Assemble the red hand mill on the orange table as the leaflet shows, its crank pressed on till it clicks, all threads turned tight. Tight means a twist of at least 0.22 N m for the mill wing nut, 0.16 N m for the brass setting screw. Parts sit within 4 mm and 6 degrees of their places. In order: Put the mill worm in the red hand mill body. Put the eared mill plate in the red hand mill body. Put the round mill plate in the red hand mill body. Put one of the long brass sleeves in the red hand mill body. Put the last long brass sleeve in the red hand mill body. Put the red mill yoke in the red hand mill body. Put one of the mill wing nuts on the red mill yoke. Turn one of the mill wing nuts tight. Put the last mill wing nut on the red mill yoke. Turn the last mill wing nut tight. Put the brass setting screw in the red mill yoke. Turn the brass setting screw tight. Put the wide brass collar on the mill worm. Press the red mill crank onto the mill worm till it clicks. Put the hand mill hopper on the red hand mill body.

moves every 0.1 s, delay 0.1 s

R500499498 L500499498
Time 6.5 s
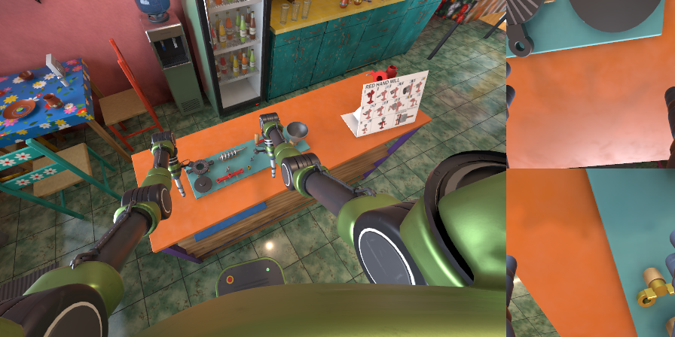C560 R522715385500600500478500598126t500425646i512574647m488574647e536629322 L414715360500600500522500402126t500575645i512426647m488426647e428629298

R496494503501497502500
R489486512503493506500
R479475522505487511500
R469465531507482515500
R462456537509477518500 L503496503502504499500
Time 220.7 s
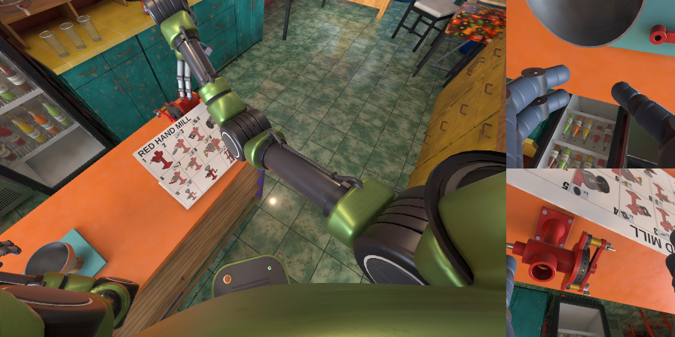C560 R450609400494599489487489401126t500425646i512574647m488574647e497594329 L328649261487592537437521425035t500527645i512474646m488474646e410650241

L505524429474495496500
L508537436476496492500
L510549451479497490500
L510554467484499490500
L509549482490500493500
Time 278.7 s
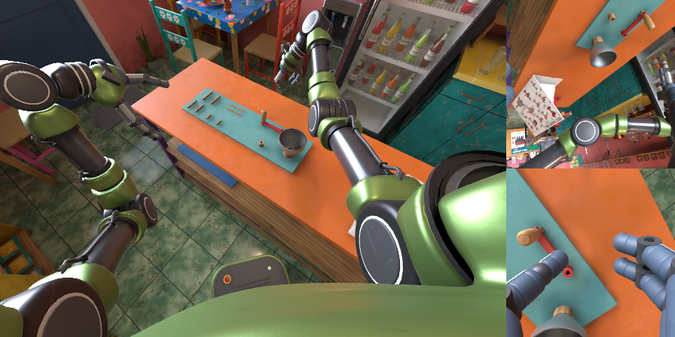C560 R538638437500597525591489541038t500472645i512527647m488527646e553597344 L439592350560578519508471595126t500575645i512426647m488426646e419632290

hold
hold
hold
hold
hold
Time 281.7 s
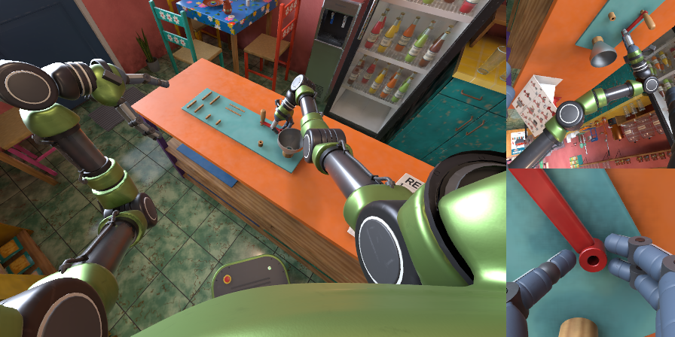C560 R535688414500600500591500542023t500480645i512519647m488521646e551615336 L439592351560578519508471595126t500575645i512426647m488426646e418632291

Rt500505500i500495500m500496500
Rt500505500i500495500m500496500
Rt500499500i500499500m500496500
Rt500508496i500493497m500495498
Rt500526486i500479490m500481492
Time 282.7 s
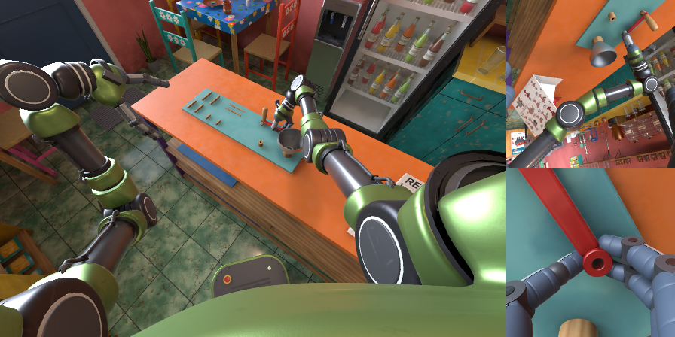C560 R535685414500600501591500542010t500489642i512515646m488516645e551616335 L439592350560578519508471595126t500575645i512426647m488426646e418632291

R519457519518492505500i500464478m500466481
R530453527526487507500
R538451531531484507500
R544449532533482506500
R547448531534481504500
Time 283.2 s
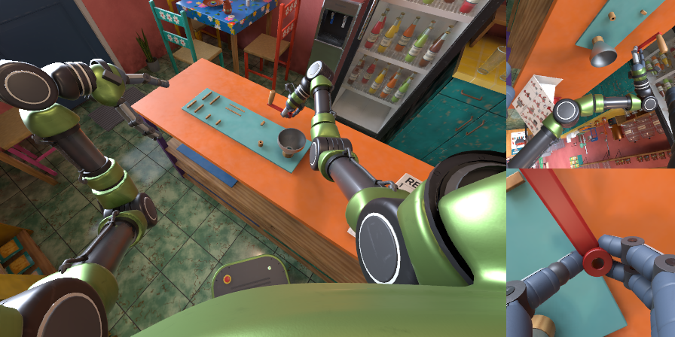C560 R547666426489593534582489557009t500489642i512514646m488516645e559621331 L439592350560578519508471595126t500575645i512426647m488426646e418632291

R548444528534480503500
R548442525534480501500
R548439521534480500500
R548438518534481499500
R548436515533481498500
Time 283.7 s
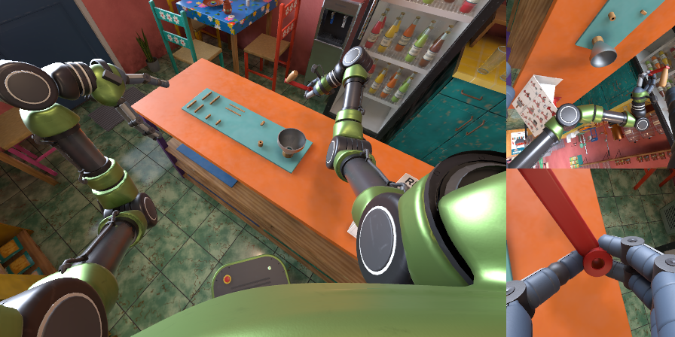C560 R567641438472567569564459566009t500489642i512514646m488516645e571619330 L439592351560578519508471595126t500575645i512426647m488426646e417632291

R547436513533481496500t500536475i500463477
R545434512534481496500
R544434511534481495500
R542433510535483495500
R541434509535484495500
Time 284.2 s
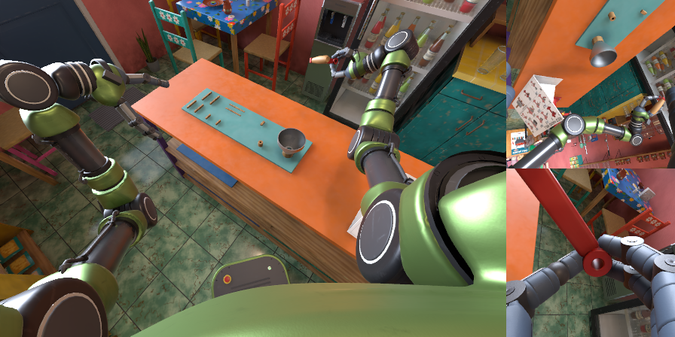C560 R587613444453531583543426551009t500488642i512514646m488516645e585608332 L439592351560578519508471595126t500575645i512426647m488426646e417632291

R536439505533487495500
R532446502530489495500
R525458498524492495500
R518469495517495495500
R510482494510497496500t500536476m500465480
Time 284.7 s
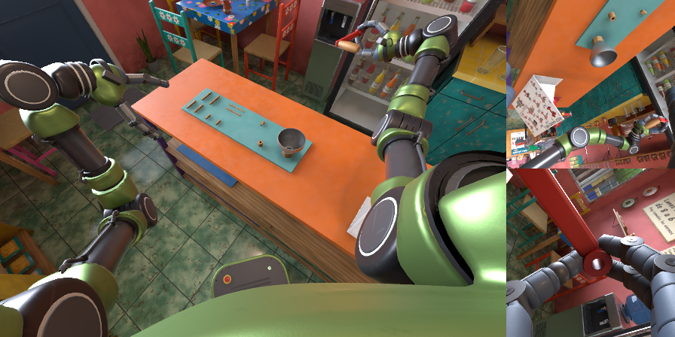C560 R600592446441501581530407523009t500488642i512514646m488516645e595598333 L439592351560578519508471595126t500575645i512426647m488426646e417632291

R503490496504499498500
hold
hold
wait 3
R498498498
hold
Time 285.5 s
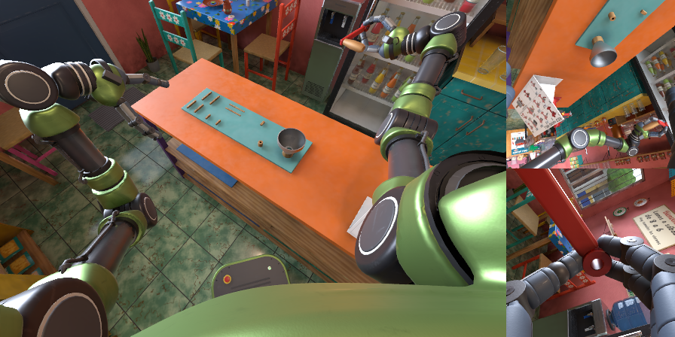C560 R601590445440499580528406519009t500488643i512514646m488516645e596597332 L439592351560578519508471595126t500575645i512426647m488426646e417632291

R497498498
hold
hold
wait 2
B496496498
Rt500536477i500463476 B489488493
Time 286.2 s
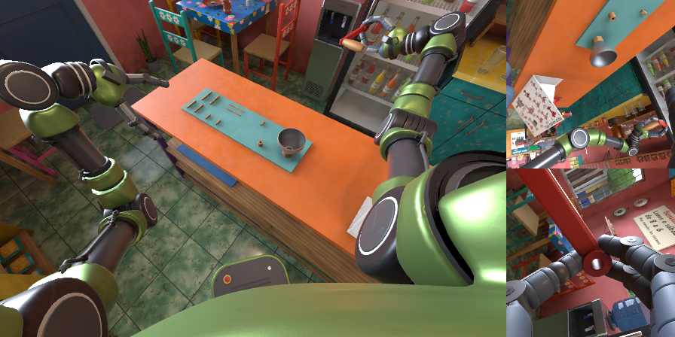C560 R600590445440499580528406519009t500488643i512514646m488516645e596598332 L439592351560578519508471595126t500575645i512426647m488426646e418632291

B481479488
B473472483
B467466479
B462460475
B458456473
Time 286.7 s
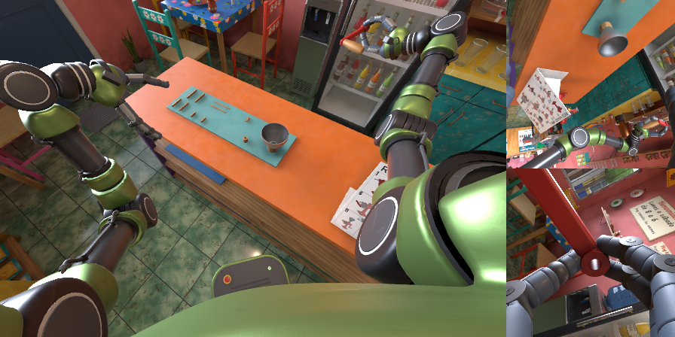C560 R601589444441499580528406519010t500487644i512513646m488515645e600598329 L439592350560578519508471595126t500575645i512426647m488426646e421632290

R499499499 B455454472
B454453471
B455454471
B457456473
B460459475
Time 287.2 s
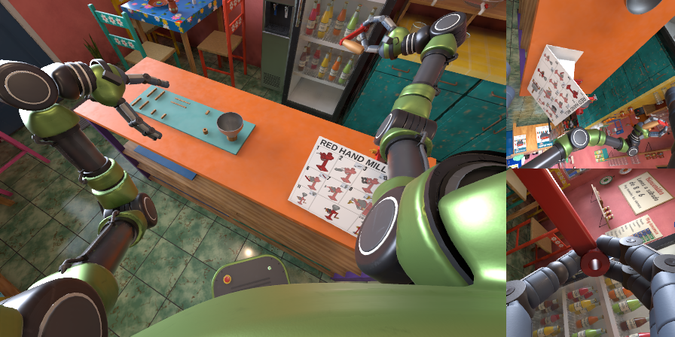C560 R600590445440499580528406519010t500487644i512513645m488515645e599598330 L438592350560578519508471595126t500575645i512426647m488426646e420632290

B465463477
B471469481
B478476485
B485484490
B493493495
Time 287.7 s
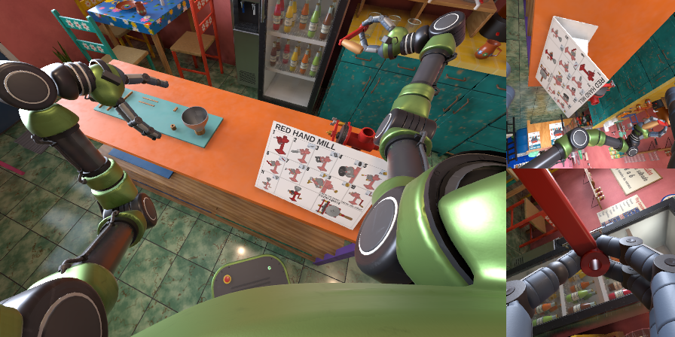C560 R599590446440499580528406519010t500487644i512513645m488515645e594598333 L438592351559578519508471595126t500575645i512426647m488426646e416632291

hold
hold
hold
hold
hold
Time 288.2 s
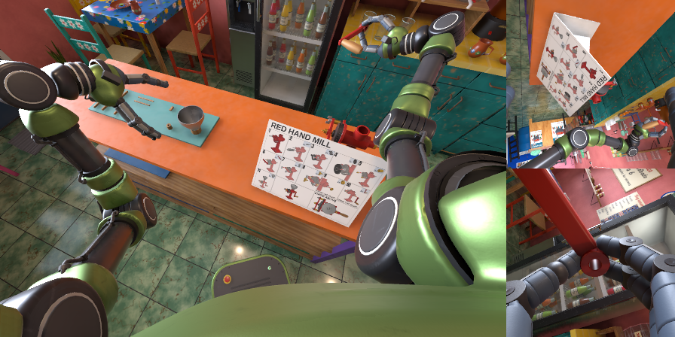C560 R600590445440499580527406520010t500487644i512513645m488515645e596598332 L439592351560578519508471595126t500575645i512426647m488426646e418632291

hold
hold
hold
hold
hold
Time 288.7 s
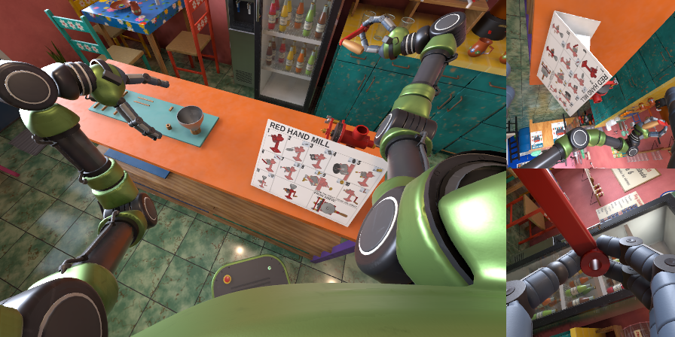C560 R600590445440499580528406519010t500487644i512513645m488515645e595598332 L438592351560578519508471595126t500575645i512426647m488426646e417632291

hold
hold
R507507490503497498500
R515516481507494495500
R526529470511489490500
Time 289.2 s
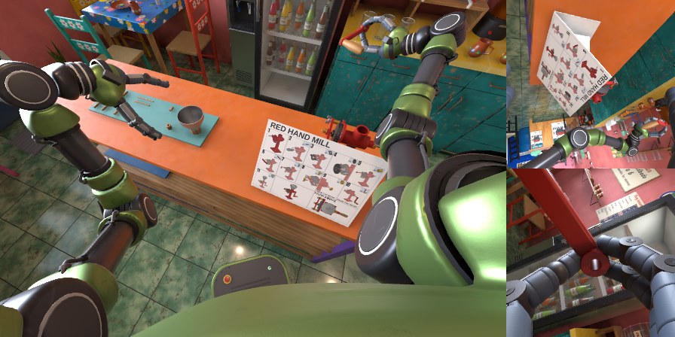C560 R602591444439498579526405518010t500487644i512513645m488515645e597599331 L439592351560578519508471595126t500575645i512426647m488426646e417632291

R533536461515485486500
R538540452518483483500
R538540445521482482500
R536539441524482481500
R534538438526483480500
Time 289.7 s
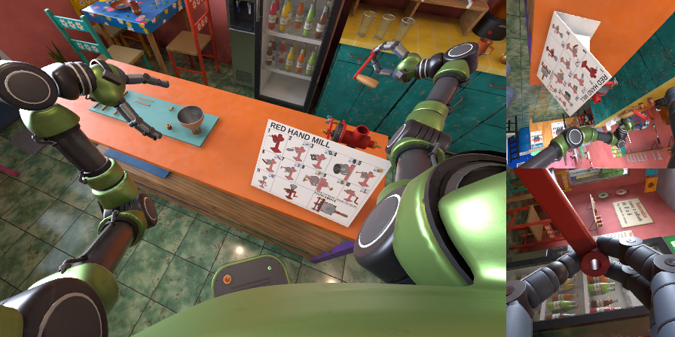C560 R616607426422496563503400497010t500487644i512513645m488515645e605603322 L439592351560578519508471595126t500575645i512426647m488426646e417632291

R531538437527484481500
R529538436527486482500
R527538435526488483500
R524540435525490483500
R521541435525492485500
